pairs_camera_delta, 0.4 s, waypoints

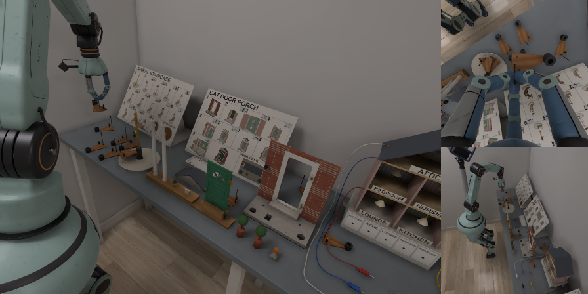R -471 -193 933, -11 84 53, 5 -53 85, 0, tips 0 -7 146, 7 4 145, -8 4 146. Base. Camera 1418, 10 -85 -52

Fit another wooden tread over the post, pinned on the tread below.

position x=+44 y=+2 z=-43 rotation rx=-3.2 ry=+26.4 rz=+16.1 grip=-1 thumb thumb_x=+0 thumb_y=+7 thumb_z=-4 index index_x=-9 index_y=-4 index_z=-6 middle middle_x=+10 middle_y=-6 middle_z=-5 | base forward=+0 left=+0 turn_left=+0.0
